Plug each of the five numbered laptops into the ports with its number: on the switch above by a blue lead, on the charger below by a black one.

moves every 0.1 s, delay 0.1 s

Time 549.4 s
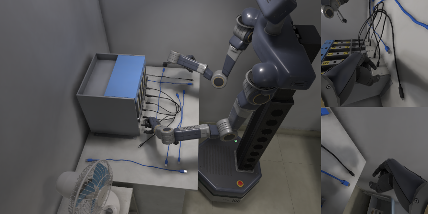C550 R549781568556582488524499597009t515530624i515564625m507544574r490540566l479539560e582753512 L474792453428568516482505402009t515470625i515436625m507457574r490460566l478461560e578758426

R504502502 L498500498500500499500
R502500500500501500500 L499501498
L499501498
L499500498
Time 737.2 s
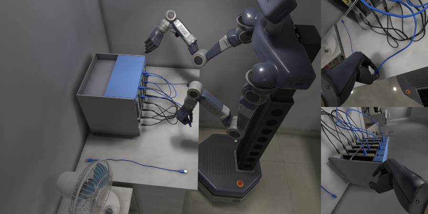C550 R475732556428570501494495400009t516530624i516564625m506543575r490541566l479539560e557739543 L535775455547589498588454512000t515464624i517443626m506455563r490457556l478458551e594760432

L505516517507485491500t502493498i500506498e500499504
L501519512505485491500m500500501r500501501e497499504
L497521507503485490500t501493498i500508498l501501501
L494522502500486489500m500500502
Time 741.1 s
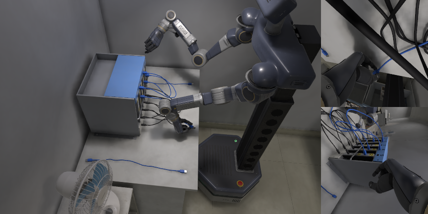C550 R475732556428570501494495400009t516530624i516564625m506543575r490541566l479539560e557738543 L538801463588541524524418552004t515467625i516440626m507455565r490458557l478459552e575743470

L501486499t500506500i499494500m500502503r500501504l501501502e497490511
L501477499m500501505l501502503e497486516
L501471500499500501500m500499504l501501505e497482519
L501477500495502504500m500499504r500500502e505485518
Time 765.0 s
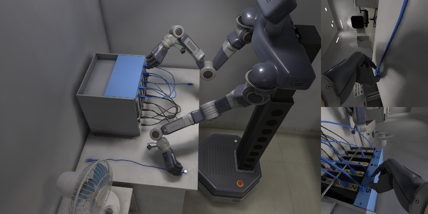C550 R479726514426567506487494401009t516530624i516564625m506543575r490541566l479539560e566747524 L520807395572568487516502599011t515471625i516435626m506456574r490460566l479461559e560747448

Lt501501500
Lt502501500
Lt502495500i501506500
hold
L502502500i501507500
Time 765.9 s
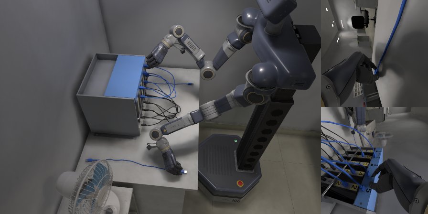C550 R479726514426567505487494401009t516530624i516564625m506543575r490541566l479539560e566747524 L520807395572568486516503599004t514465625i515438627m506456574r490460566l479461559e559747448

Lt502495498i502511496
Lt502489496i503516494m500500497r500500498l500500498
Lt503484494i504520492r500500497l501500497
Lt502485495m500500497
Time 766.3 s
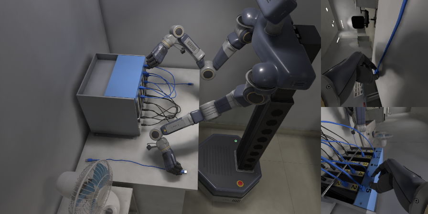C550 R479726514426567505487494401009t516530624i516564625m506543575r490541566l479539560e566747524 L520807395572568486516503599002t514464624i515440627m506456573r490460565l478461559e559747448

L502502501m500500497r500500497l501499498
L502500501i503520493m500500497r500500497l500500498
L502497502m500500497l500500498
L502492501m500500497r500500497l500500498
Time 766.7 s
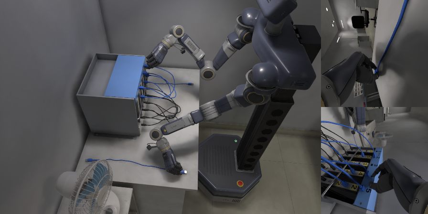C550 R479726514426567505487494401009t516530624i516564625m506543575r490541566l479539560e566747524 L520807395572568487516503599001t514463624i516440627m506456569r491460561l479460556e559747448

L502485500t502488496i502516494m500500497l500499498
L502486501t502492498i501512497m500500497r499499497l500499498
L501493500t502494498i501510497m500500497l500499498
L501498500t502492498m500500499r499499499
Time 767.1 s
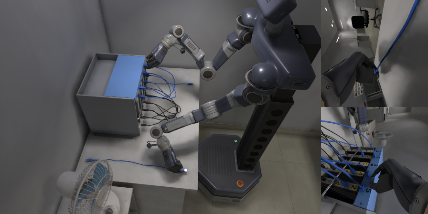C550 R479726514426567506487494401009t516530624i516564625m506543575r490541566l479539560e566747524 L520802396572568487516502599002t514465625i516441627m506456565r490460558l479459553e561747449

Lr500498500
Li501508497m500500501
hold
L499497500500502501500
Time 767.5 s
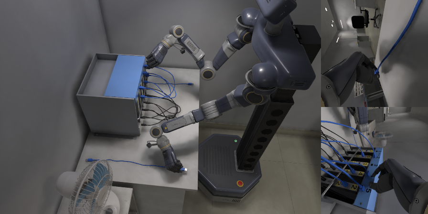C550 R479726514426567506487494401009t516530624i516564625m506543575r490541566l479539560e566747524 L520802396572568487516502599002t515466625i516441626m506456565r490458558l478459552e561747449

L496493501500507501500
R502499500 L492490502500512501500
R502498500 L488487502500515501500
R502498499500499501500 L486485503500517501500
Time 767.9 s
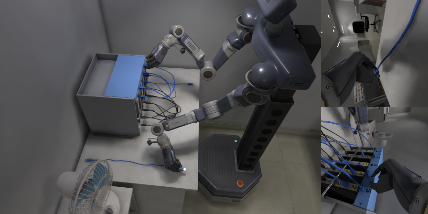C550 R479726514426567506487494401009t516530624i516564625m506543575r490541566l479539560e566747524 L518800396570569480526502597002t515466625i516441626m506455565r490458558l478459552e564749450

R502498499 L485486503500519501500
R502499499 L485487503501519501500e513504504
R502499499 L485487504501518501500
R502499498 L485487504500518501500
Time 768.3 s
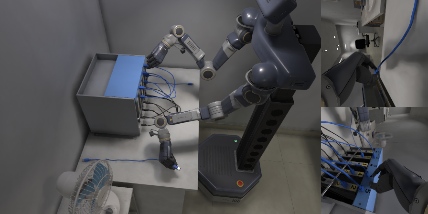C550 R479726514426567505488494401009t516530624i516564625m506543575r490541566l479539560e566747524 L510794396561570462551502586002t515466625i516441626m506455565r490458558l478459552e570751451

L485488504500518501500
R501499499 L485488506501518501500
R501499499501499500500 L485489507501519501500t500491497l500500501
R501499498 L485489507501519501500
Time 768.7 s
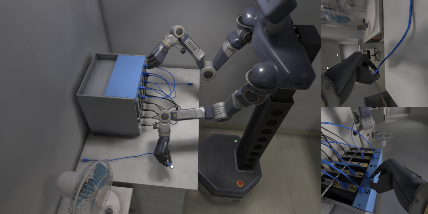C550 R479726513426567505488494401009t516530624i516564625m506543575r490541566l479539560e566747524 L503789398547571447573502568002t515466625i516441626m506455565r490458558l478459552e576754450

L485489508501518501500
R502499499 L485489509501518500500
R502499499 L485489510501518500500
R501499498 L486488512501518501500
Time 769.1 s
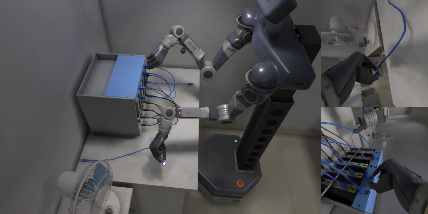C550 R480726513426567505489495401009t516530624i516564625m506543575r490541566l479539560e566747524 L495784401530572437589502545002t514465624i516441626m506455565r490457558l478459553e581756448

R501499498 L486488513501518501500
R501500498500499500500 L487489513500518500500
L488489514500519500500
R501499499 L489488516501519501500
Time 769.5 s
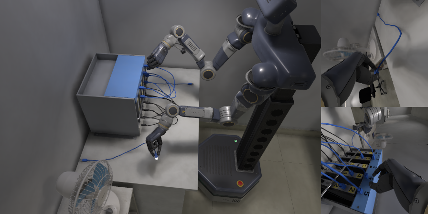C550 R480726512426567504490495401009t516530624i516564625m506543575r490541566l479539560e566747524 L487779407511572432598502518002t514465624i516441626m506455565r490457558l478459553e583757445

R501499499 L490488517501518501500
R501500498 L490488518501518500500
R501500498 L491489519501518500500
R501500498500499500500 L493489519501518500500
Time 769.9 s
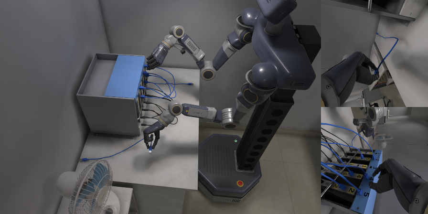C550 R479726511426567504490495401009t516530624i516564625m506543575r490541566l479539560e566747524 L480773416489573433599502486002t514465624i516441626m506455565r490457558l478459553e586758443

L495488520500519500500
R501500499 L496488521500519500500e501500500
R501500498 L498488521501518500500
L499488522501518500500
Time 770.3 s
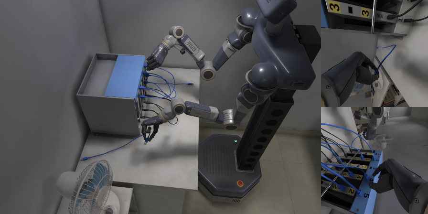C550 R479726510426567503491495401009t516530624i516564625m506543575r490541566l479539560e566747524 L477769424473573438592502461002t514465624i516441626m506455565r490457558l478459553e587758442

R501500499 L500489522500518500500
R501500498500499500500 L501489522500518500500
L503490523500519500500
R501499499 L504490522500519500500
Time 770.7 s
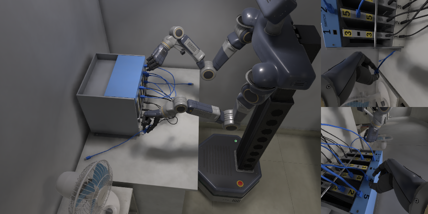C550 R479726510426567503492495400009t516530624i516564625m506543575r490541566l479539560e566747524 L476764434456574448578502437002t514465624i516441626m506455565r490457558l478459553e586758441

R501500499 L505490522500518500500
R501500498 L505489522500518500500
L506490521500518500500
R501500499 L506491520500519500500
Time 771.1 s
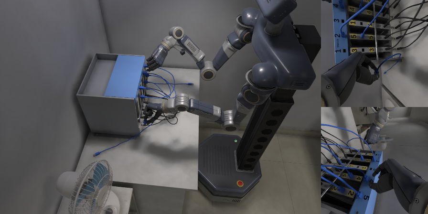C550 R479726509426567503492495400009t516530624i516564625m506543575r490541566l479539560e566747524 L478760445443574463557502418002t514465624i516441626m506455565r490457558l478459553e585758440

R500500499500499500500 L506492518500519500500
R500500499 L505492518500518500500t502490497
L504492517500518500500
R501500500 L503493515500518500500i501509498e484494509
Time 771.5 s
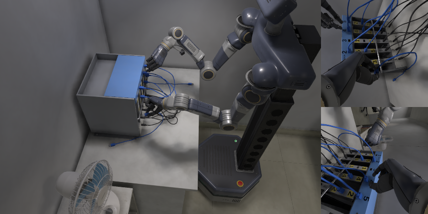C550 R479727509426567502493495400009t516530624i516564625m506543575r490541566l479539560e566747524 L479756454435573480531501405002t514465624i516441626m506455565r490457558l478459553e582758441

R500501499 L501493514500518500500t501491498
L499494512500518500500
R500500500 L496495509500516500500
R500500500500499500500 L496496506500512500500
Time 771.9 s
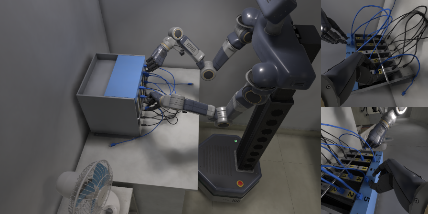C550 R479727508426567502493495400009t516530624i516564625m506543575r490541566l479539560e566747523 L479753462432573501500501400002t514465625i515440627m506455565r490457558l478459553e573754444

R500500500 L496497504500509500500
R501500500 L498499502501505500500
L500499501501502500500
hold
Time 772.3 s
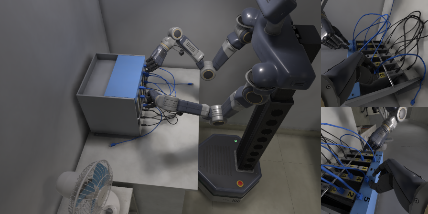C550 R478728508426567501494495400009t516530624i516564625m506543575r490541566l479539560e566747524 L477752464432573509488502401002t514465625i515440627m506456565r490457558l478459553e569753445

hold
hold
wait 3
L498499500500500502500
L496498501500500503500
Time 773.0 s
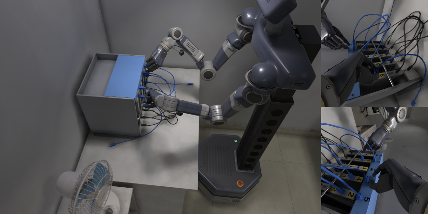C550 R478728508426567501494495400009t516530624i516564625m506543575r490541566l479539560e566747524 L477752464432573509488502401002t514465625i515440627m506456565r490457558l478459553e569753445

L496498501
L496498501
L496499500
L496499500
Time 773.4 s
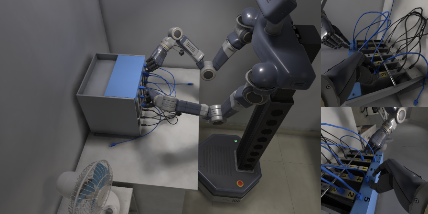C550 R478727508426567501494495400009t516530624i516564625m506543575r490541566l479539560e566747524 L475752464431571509488502401002t514465625i515440627m506455565r490457558l478459553e568752445

L496500500
L496500501
hold
L499499500t501490497i502511497
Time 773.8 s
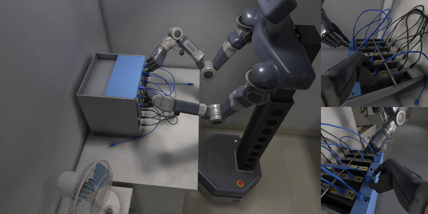C550 R478727508426567502494495400009t516530624i516564625m506543575r490541566l479539560e566747524 L473752465431571509488502401002t515465625i515440627m506455565r490457558l478459553e566751445

Lt500488496i502513496m500500499r500500499l501500499
Lt501487495i503514495
Lt501486495i503515495m500500498r500499498
Lt501484494i503516494l500499499
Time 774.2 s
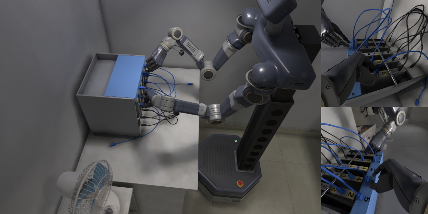C550 R478727508426567501494495400009t516530624i516564625m506543575r490541566l479539560e566747524 L473752465431571509488502401001t515464624i516441627m506455564r490458557l479459552e566751445

Lt500486495i501515495
Lt500485495i501516494
L500499500t501481493i502519493
L498499500500501500500t502478491i504523491
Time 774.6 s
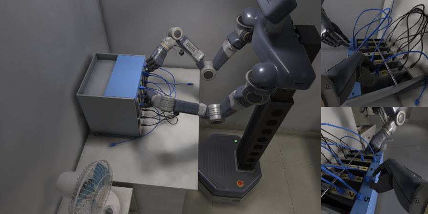C550 R478727508426567501494495400009t516530624i516564625m506543575r490541566l479539560e566747524 L473752465431571509488502401001t515464624i516441626m506456563r490457556l478458551e566751445

L496499500500502500500t502477491m500499500
L495500499500503501500i503524490
L495500500500503501500t501478491
L494500500500503500500
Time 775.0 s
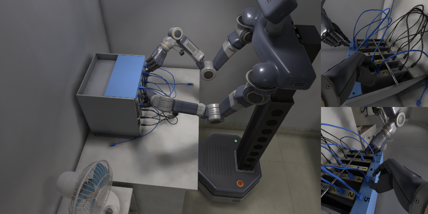C550 R479727508426567502494495400009t516530624i516564625m506543575r490541566l479539560e566747524 L472751464431571512485502401001t517464624i520441627m506455563r490457556l478458551e564750445

L493501500500503500500
L493501500
L492501501500501500500
L491501501
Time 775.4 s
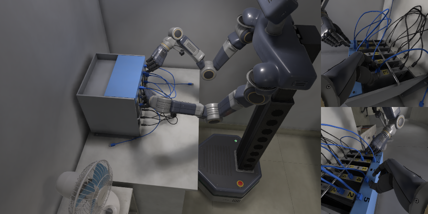C550 R479727508426567502494495400009t516530624i516564625m506543575r490541566l479539560e566747524 L471751464431571515481502402001t520464624i523441627m506455563r490457556l478458551e561749445

L490501501
L491502501499500501500t497479492i496525489
hold
hold
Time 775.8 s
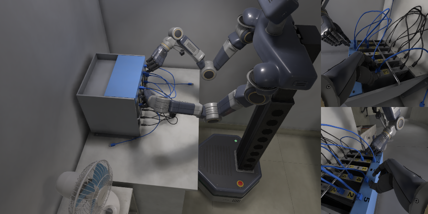C550 R479727508426567502494495400009t516530624i516564625m506543575r490541566l479539560e566747524 L470751464432572515480502402001t520464624i523441627m506455563r490457556l478458551e560748445

hold
hold
R506497505500508499500t499498500i499501500 L498500500
R513495510500516498500 L502500500t499485495i500520492
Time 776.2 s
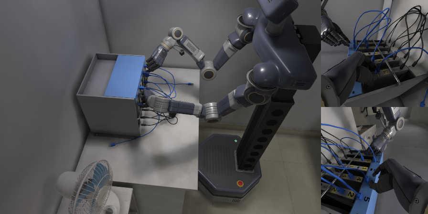C550 R479727508426567502494495400009t516530624i516564625m506543575r490541566l479539560e566747524 L470751465432572515480502402001t519463624i520441627m506455563r490457556l478458551e560748445

R516495510499518498500 L502500500t500495498i499506498
R516496510499518498500 L502499500t501500500i500499500
R516497511500518497500 L504494500t501502500i500498500
R517498511500518497500 L509489500t501503500i501497500
